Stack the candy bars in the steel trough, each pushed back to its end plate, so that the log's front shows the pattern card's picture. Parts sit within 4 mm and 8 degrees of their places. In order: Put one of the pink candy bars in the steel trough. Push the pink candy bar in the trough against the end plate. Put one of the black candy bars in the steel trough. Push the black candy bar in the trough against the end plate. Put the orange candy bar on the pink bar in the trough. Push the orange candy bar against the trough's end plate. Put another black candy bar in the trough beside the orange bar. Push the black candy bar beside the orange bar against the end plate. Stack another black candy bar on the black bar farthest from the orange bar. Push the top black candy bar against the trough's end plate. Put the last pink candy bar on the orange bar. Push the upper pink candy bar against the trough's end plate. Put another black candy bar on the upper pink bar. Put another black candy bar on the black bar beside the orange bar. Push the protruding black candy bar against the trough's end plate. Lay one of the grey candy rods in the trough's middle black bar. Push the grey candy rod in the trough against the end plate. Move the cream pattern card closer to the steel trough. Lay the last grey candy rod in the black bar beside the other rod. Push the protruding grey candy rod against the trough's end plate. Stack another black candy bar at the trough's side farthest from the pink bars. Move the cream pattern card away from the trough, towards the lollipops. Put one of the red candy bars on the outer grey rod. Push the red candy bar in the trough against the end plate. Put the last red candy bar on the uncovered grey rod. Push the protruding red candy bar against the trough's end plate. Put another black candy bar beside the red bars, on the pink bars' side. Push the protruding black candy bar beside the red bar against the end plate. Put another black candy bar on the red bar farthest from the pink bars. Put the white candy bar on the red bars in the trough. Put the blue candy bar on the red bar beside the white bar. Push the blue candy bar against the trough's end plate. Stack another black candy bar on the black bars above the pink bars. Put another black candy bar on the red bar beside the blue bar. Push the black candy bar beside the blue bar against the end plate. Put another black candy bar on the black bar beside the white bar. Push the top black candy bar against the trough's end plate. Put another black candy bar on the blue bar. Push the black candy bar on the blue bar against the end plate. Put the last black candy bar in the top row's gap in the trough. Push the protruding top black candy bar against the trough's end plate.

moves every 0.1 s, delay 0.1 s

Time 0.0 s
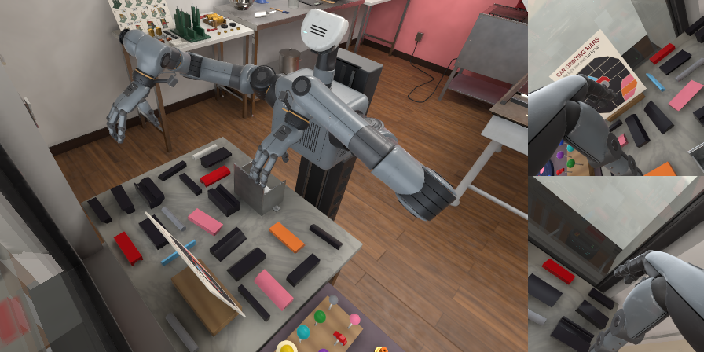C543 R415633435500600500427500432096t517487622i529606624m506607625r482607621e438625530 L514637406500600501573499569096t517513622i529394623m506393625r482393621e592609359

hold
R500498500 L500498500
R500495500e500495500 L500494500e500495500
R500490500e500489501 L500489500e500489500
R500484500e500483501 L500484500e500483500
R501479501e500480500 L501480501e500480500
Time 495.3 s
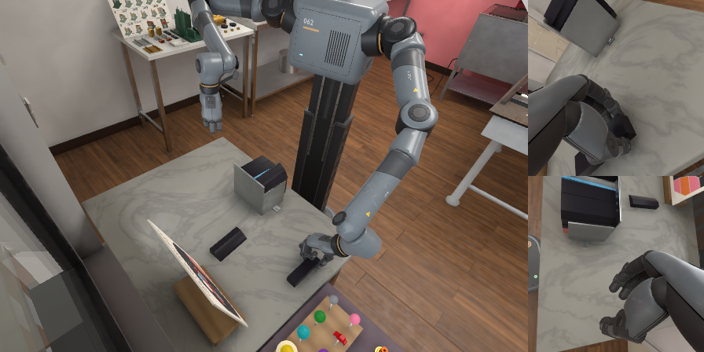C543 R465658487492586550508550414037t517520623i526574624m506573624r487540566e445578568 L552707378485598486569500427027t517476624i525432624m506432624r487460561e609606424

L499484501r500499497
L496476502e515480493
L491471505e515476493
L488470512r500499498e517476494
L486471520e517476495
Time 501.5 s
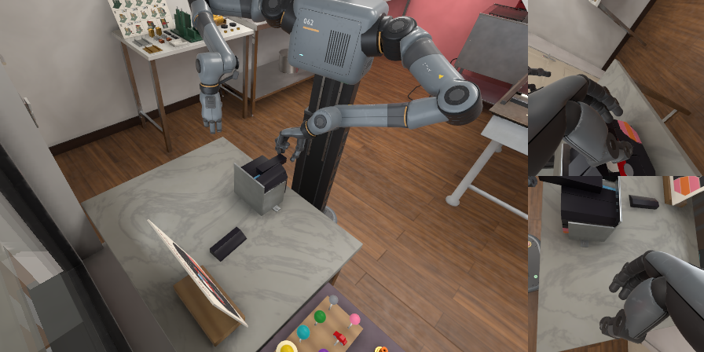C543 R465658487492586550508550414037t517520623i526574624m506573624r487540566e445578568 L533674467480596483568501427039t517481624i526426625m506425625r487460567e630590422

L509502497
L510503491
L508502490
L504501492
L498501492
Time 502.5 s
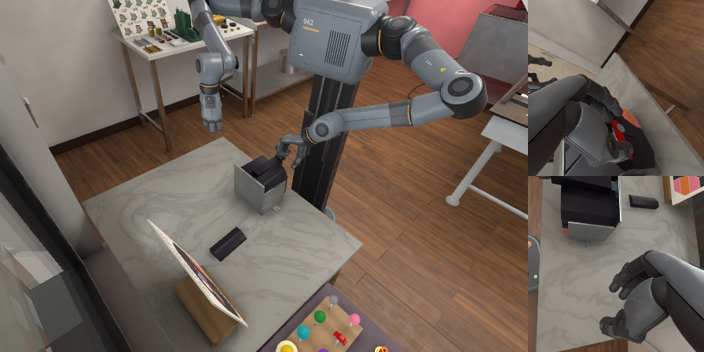C543 R465658487492586550508550414037t517520623i526574624m506573624r487540566e445578568 L532675458481597483568500426039t517481624i526426625m506425625r487460567e629584421

L493500493
hold
L502497501
L507494506
L510490508e510493502
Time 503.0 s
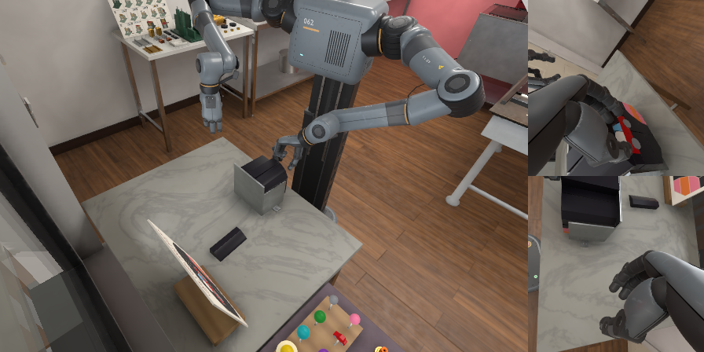C543 R465658487492586550508550414037t517520623i526574624m506573624r487540566e445578568 L530674456481597483568500426039t517481624i526426625m506426625r487460567e626582420

L508483507
L505483505
L502491503
hold
hold
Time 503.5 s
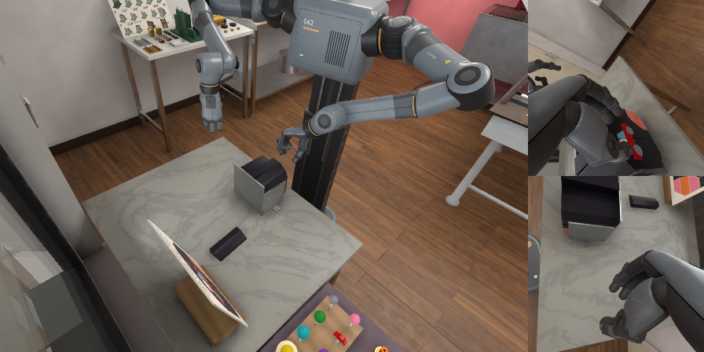C543 R465658487492586550508550414037t517520623i526574624m506573624r487540566e445578568 L533668459481597483568500427039t517481624i526426625m506426625r487460567e630578421

hold
hold
L504503496499498498500t500499500i500501500
L508506491498495494500
L513508486498493492500
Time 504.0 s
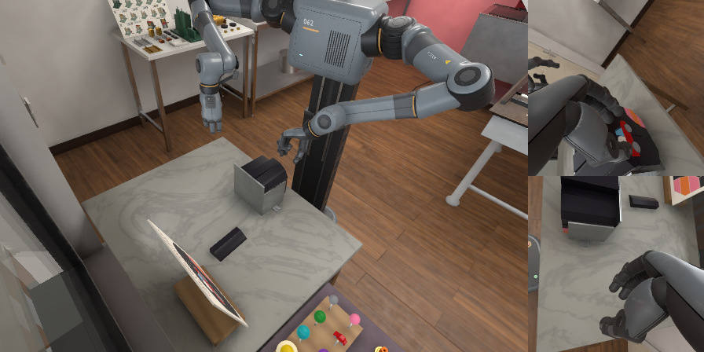C543 R465658487492586550508550414037t517520623i526574624m506573624r487540566e445578568 L534669457484597482569498428038t517481624i526426625m506426625r487460567e630578421

L518510482498492490500
L523511476498491488500
L528512472498490487500
L531513468498490487500
L531514466499490487500
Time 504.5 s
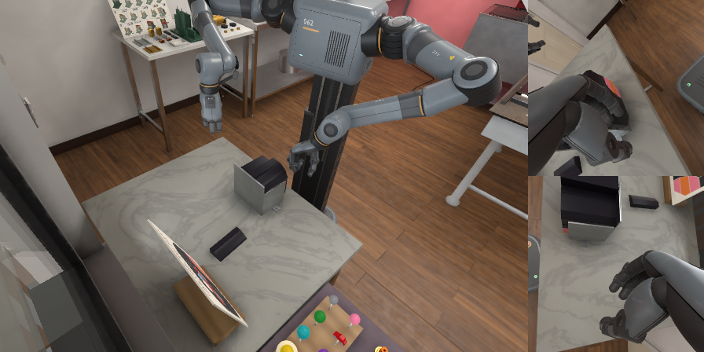C543 R465658487492586550508550414037t517520623i526574624m506573624r487540566e445578568 L547675445508597477578480441038t517480624i526427625m506426625r487460567e633575422

L532514467499489487500
L532514468499489486500
L531513471500491487500e497492499
L529510475501492489500e499494500
L526506480500493490500e502497501
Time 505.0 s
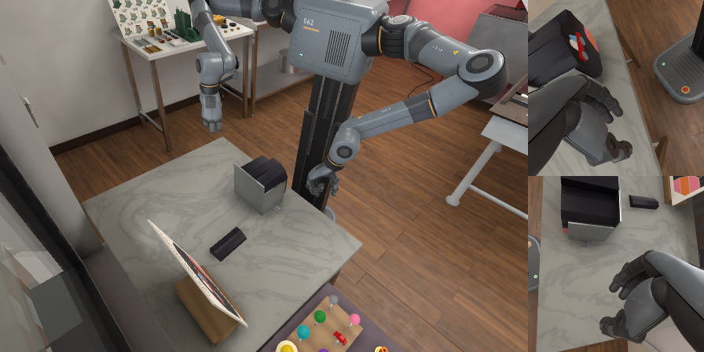C543 R465658487492586550508550414037t517520623i526574624m506573624r487540566e445578568 L566683427536591481580460456038t517480624i526427625m506426625r487460567e634570422

L523503486500494492500e505497502
L513501492e502497501
L504500498500499499500
hold
hold
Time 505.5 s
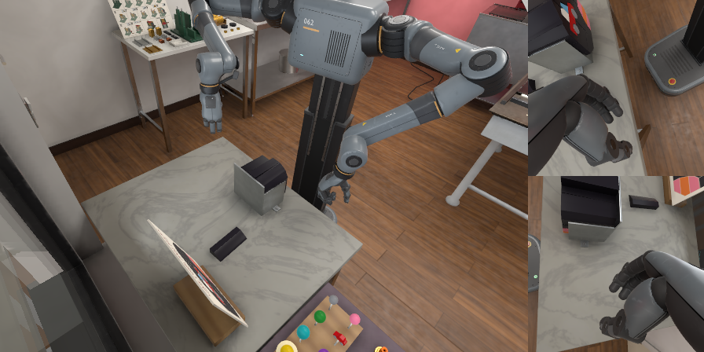C543 R465658487492586550508550414037t517520623i526574624m506573624r487540566e445578568 L574684422545588484579453462038t517480624i526427625m506426625r487460567e636569423

L500500500
hold
B497500504
L500500500 B488500516
B477499534
R504498502 B466498550
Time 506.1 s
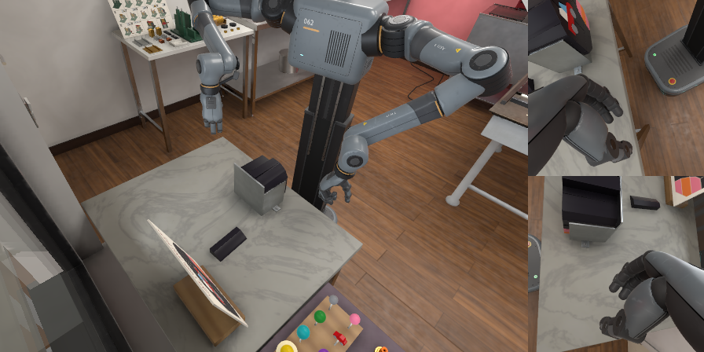C543 R466658487492586550510550414037t517520623i526574624m506573624r487540566e445578568 L576684423545588485580453463038t517480624i526427625m506426625r487460567e639569426

L506498504 B458498561
B453497565
B453497566
B455497561
B462498551
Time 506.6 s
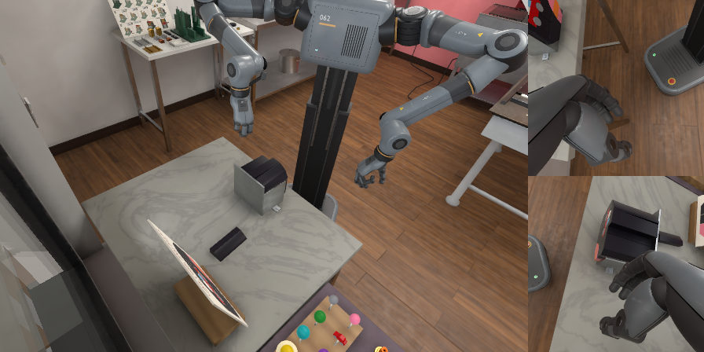C543 R492657485480586546529550419037t517520623i526574624m506573624r487540566e452579558 L614684449547588495586453482038t517480624i526427625m506426625r487460567e673569464

B472499538
B483499522
R498502497 L498501496 B495500508
R497502497 L497501496 B508500503
B522500507
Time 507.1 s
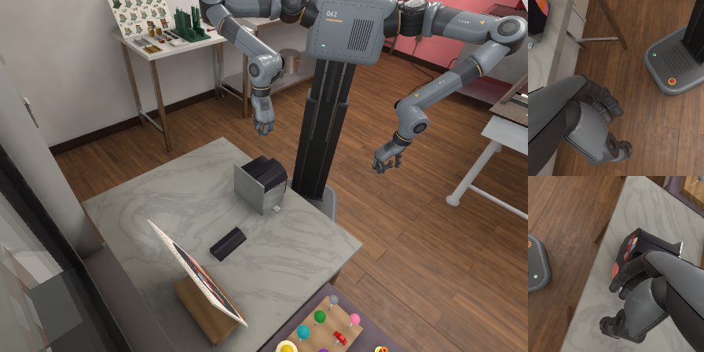C543 R505657488474587543539550423037t517520623i526574624m506573624r487540566e457579554 L630683467547588501588453493038t517480624i526427625m506426625r487460567e688569489

R498502496501500500500 B534500514
L500502496 B545501520
B552501524
R502500497 L502502498 B558501524
B559501523
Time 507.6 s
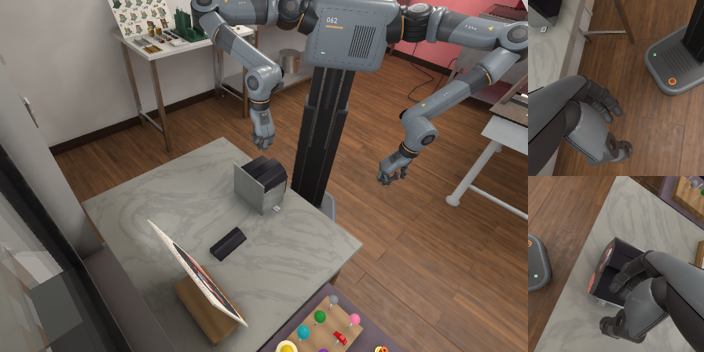C543 R505658463472586542543550425037t517520623i526574624m506573624r487540566e454578528 L631683449547588504588453498038t517480624i526427625m506426625r487460567e688569474

B559501523
R500500501 B556501522
B549501519
B539501515
B528501510
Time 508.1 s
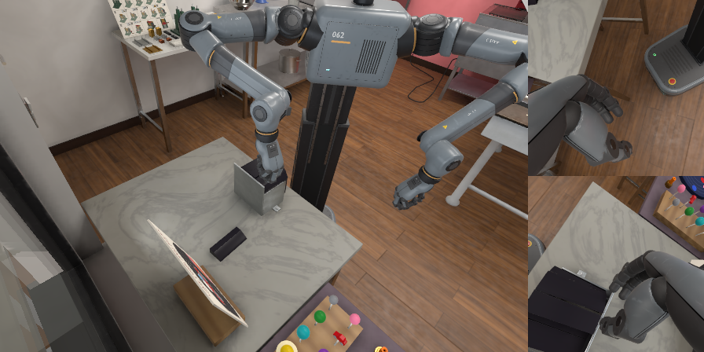C543 R510658425469586540549551429037t517520623i526574624m506573624r487540566e454579486 L637684421547588508588453505038t517480624i526427625m506426625r487460567e691569452

L500498504 B516500505
R499498505
hold
hold
hold
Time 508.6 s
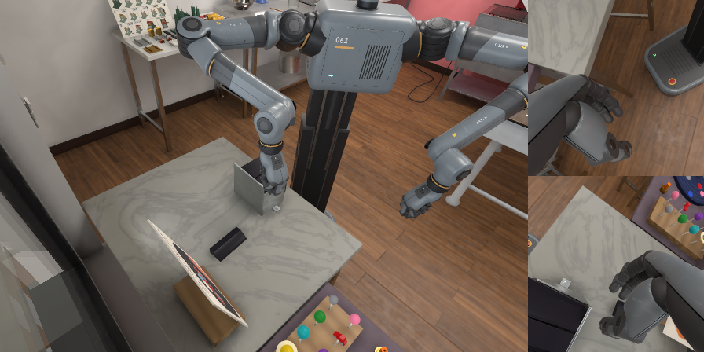C543 R512658416468586539551551430037t517520623i526574624m506573624r487540566e454579475 L639684415547588509588453507038t517480624i526427625m506426625r487460567e692569447

hold
hold
R500500500
hold
hold
